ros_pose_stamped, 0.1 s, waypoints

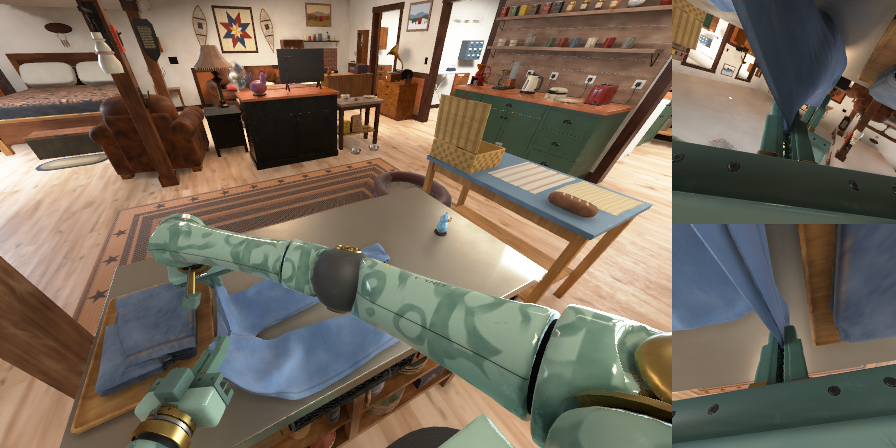R 589 59 1022, 35 -3 -94, 1 100 -3, 4. L 402 55 1052, 83 -50 -24, 44 86 -26, 4. Base. Head -26 37. Camera 116 -37 1490, 72 -35 -60, -44 -90 0
right_pose: {position: {x: 0.5887, y: 0.0585, z: 1.0222}, orientation: {x: 0.000, y: 0.984, z: -0.017, w: 0.178}}
right_gripper: {position: 0.0036}
left_pose: {position: {x: 0.4024, y: 0.0551, z: 1.0519}, orientation: {x: 0.106, y: 0.781, z: -0.242, w: 0.566}}
left_gripper: {position: 0.0038}
base: {forward: 0.0000, left: 0.0000, turn_left: 0.000}
head: {pan: -0.451, tilt: 0.648}

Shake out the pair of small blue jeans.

right_pose: {position: {x: 0.5898, y: 0.0594, z: 1.0209}, orientation: {x: 0.000, y: 0.983, z: -0.018, w: 0.181}}
right_gripper: {position: 0.0000}
left_pose: {position: {x: 0.4015, y: 0.0557, z: 1.0511}, orientation: {x: 0.104, y: 0.783, z: -0.242, w: 0.564}}
left_gripper: {position: 0.0003}
base: {forward: 0.0000, left: -0.0006, turn_left: 0.000}
head: {pan: -0.448, tilt: 0.647}
